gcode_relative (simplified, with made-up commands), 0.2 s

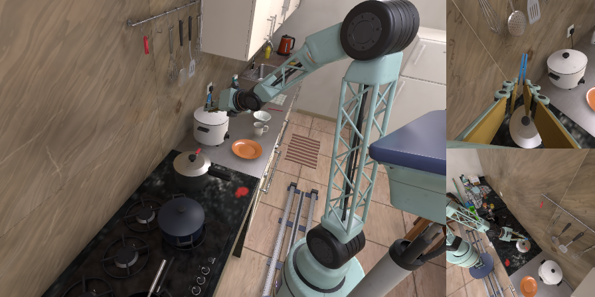R 682 -406 493, 73 -38 -57, -65 -64 -41, 14. Base. Camera 260 617 1160, 24 -73 -64, -93 -37 8

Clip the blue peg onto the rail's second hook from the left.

G91 G1 X37.1 Y-2.7 Z31.1 A-4.9 B-2.6 C6.4 S13.9
